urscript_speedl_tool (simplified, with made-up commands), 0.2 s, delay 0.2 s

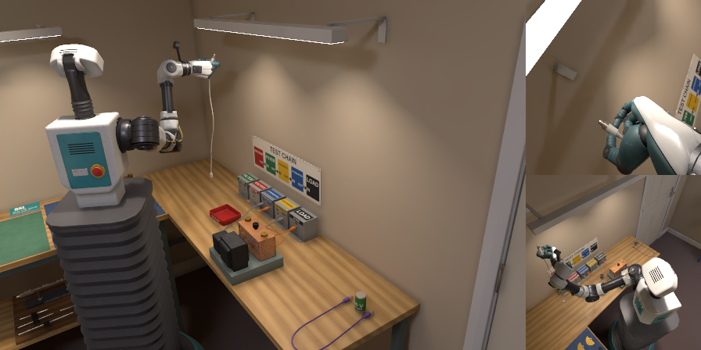R -240 300 1927, 40 -3 92, 90 19 -39, 3, tips 19 33 107, 19 58 107, 7 45 63, -10 43 55, -23 42 50. Base. Camera 997, -3 41 91, 100 6 0

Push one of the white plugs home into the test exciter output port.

speedl(in_tool([0.000, 0.004, 0.002, 0.00, 0.00, 0.00]), a=5)
rq_move(255)
set_thumb([0.000, 0.000, 0.000])
set_index([0.000, 0.000, 0.000])
set_middle([0.000, 0.000, 0.000])
set_ring([0.000, 0.000, 0.000])
set_little([0.000, 0.000, 0.000])
set_base([0.005, 0.006, 0.00])
